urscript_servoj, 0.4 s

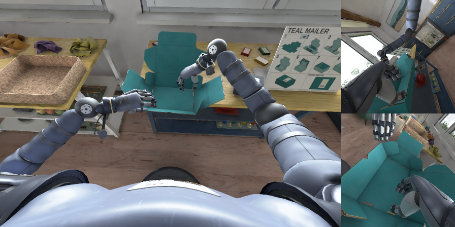R joints 57 20 -47 78 75 -87 -38, 564 -61 810, -9 -9 -99, 14 98 -10, 38, tips 15 21 124, 21 73 125, 4 75 126, -13 74 121, -27 75 109. L joints 2 53 -18 128 95 -37 -58, 414 113 845, 38 -50 -78, -15 80 -58, 38, tips 15 -20 124, 21 -73 125, 4 -73 125, -12 -74 122, -27 -75 109. Torso joints 592. Base. Head 3 59. Camera 119 4 1288, 52 3 -85, 5 -100 0
servoj([0.9869, 0.3511, -0.8231, 1.3536, 1.3046, -1.5128, -0.6650]) # right
rq_move(154) # right
set_thumb([0.015, 0.021, 0.124]) # right
set_index([0.021, 0.073, 0.125]) # right
set_middle([0.004, 0.075, 0.126]) # right
set_ring([-0.013, 0.074, 0.121]) # right
set_little([-0.027, 0.075, 0.109]) # right
servoj([0.0298, 0.9313, -0.3131, 2.2334, 1.6640, -0.6409, -1.0203]) # left
rq_move(155) # left
set_thumb([0.015, -0.020, 0.124]) # left
set_index([0.021, -0.073, 0.125]) # left
set_middle([0.004, -0.073, 0.125]) # left
set_ring([-0.012, -0.074, 0.122]) # left
set_little([-0.027, -0.075, 0.109]) # left
set_torso([0.592])
set_base([0.000, 0.000, 0.0000])
set_head([0.0540, 1.0230])

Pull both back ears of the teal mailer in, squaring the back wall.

servoj([1.0222, 0.3938, -0.7772, 1.3323, 1.3728, -1.5517, -0.7881]) # right
rq_move(155) # right
set_middle([0.004, 0.073, 0.125]) # right
servoj([0.5694, 0.7818, -0.5475, 2.0396, 1.5116, -1.0514, -0.7610]) # left
rq_move(153) # left
set_middle([0.003, -0.073, 0.125]) # left
set_ring([-0.012, -0.074, 0.121]) # left
